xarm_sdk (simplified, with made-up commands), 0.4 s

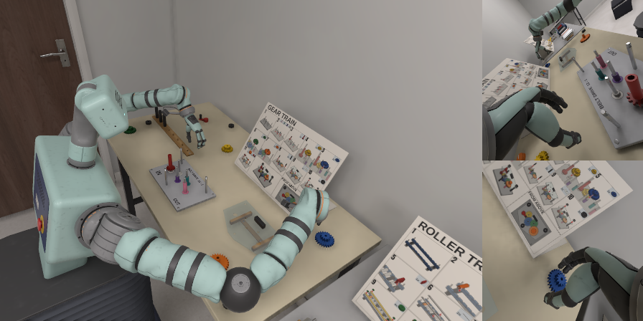R 661 -373 82, -1 0 -100, 96 28 0, 47, tips 13 10 105, 20 69 105, 5 69 106. L 543 198 105, -2 -3 -100, -28 96 -3, 47, tips 13 -9 105, 20 -69 106, 5 -69 106. Base. Camera 58 -768 807, 49 65 -59, 82 -56 7
right.set_servo_cartesian([661.4, -373.4, 81.6, -179.7, -0.3, 106.1])
right.set_gripper_position(496)
right.move_thumb(12.9, 9.7, 104.6)
right.move_index(19.9, 69.1, 105.5)
right.move_middle(5.4, 69.4, 105.7)
left.set_servo_cartesian([543.0, 197.6, 104.8, -178.4, -1.4, -163.5])
left.set_gripper_position(492)
left.move_thumb(12.7, -9.4, 104.7)
left.move_index(20.3, -68.6, 105.6)
left.move_middle(5.4, -68.7, 105.6)
base.move(0.0, 0.0, 0.0)

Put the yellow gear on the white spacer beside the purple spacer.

right.set_servo_cartesian([706.9, -388.3, 71.1, -180.3, 0.1, 89.9])
right.set_gripper_position(500)
right.move_thumb(12.9, 9.4, 104.6)
right.move_index(19.9, 69.2, 105.6)
right.move_middle(5.4, 68.7, 105.2)
left.set_servo_cartesian([601.1, 204.5, 92.7, -179.0, -1.0, -146.6])
left.set_gripper_position(494)
left.move_thumb(12.8, -9.2, 104.7)
left.move_index(20.3, -68.8, 105.6)
